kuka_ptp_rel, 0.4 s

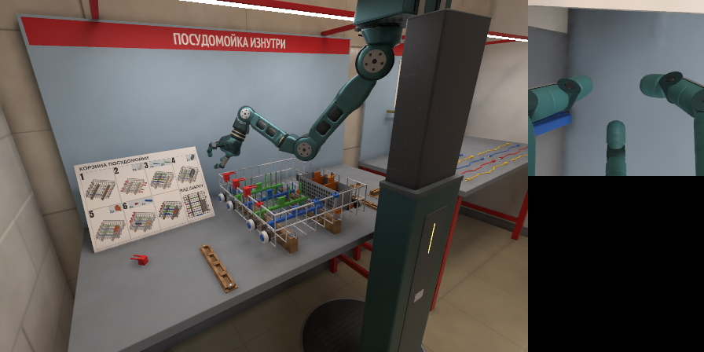R joints -37 30 93 21 -100 48, 542 371 200, 70 33 -63, 71 -37 59, 48, tips 0 -32 153, 28 16 152, -28 16 152. Torso joints 738. Base. Camera -480 731 505, 81 -47 -34, -51 -86 -4

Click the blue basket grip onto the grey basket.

PTP_REL {A1 2.40, A2 0.67, A3 -3.16, A4 3.26, A5 3.06, A6 13.49}
